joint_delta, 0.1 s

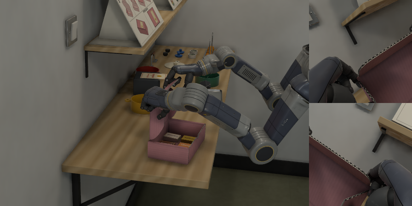R joints -10 38 -27 91 9 -56 23, 586 105 170, 36 40 -84, 81 30 50, 19, tips 19 22 125, 15 68 125, 7 43 74, -10 40 66, -21 39 60. L joints 19 36 18 91 48 -87 -37, 580 297 169, 39 -37 -84, -83 24 -50, 20, tips 20 -22 125, 15 -69 125, 7 -44 74, -10 -40 66, -21 -39 60. Torso joints 510. Base. Camera 37 1744 799, 33 -87 -36, -93 -36 2

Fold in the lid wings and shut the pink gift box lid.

R503466494527506513492488t498510498i501493499m500500498r500500498l501500499 L503471507524526485489480t497479494i503519494m500500497r500500498l500500498 B500500500
